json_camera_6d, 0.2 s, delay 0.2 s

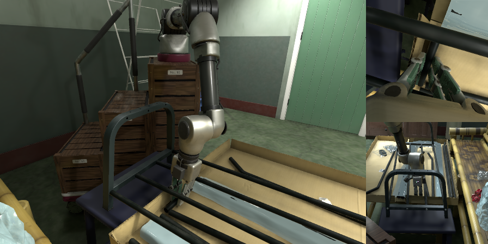R -11 246 695, -18 92 36, 79 35 -50, 19. Camera 506, 2 -93 -36
{"arm": {"position": [-0.011, 0.246, 0.695], "rotation": [0.582, -0.195, 0.789, 0.793, 0.352, -0.497], "gripper": 0.019}}

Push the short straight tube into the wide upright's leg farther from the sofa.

{"arm": {"position": [-0.006, 0.232, 0.693], "rotation": [0.634, -0.176, 0.754, 0.754, 0.359, -0.550], "gripper": 0.000}}
